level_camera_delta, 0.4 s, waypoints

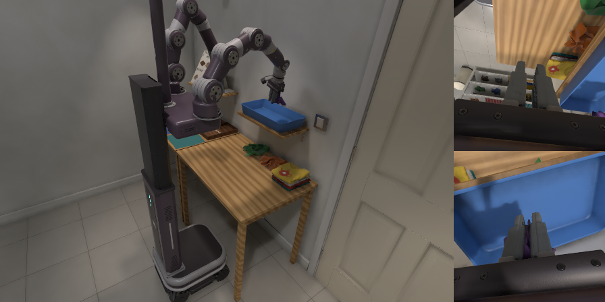R 273 474 1422, -8 96 26, -52 -26 81, 11. L -26 444 1465, 16 95 -26, 84 0 54, 14. Base. Camera 951, 1 50 86, 100 -2 0

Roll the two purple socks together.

R499499499500500500495 L499500499500500500500 B510502500
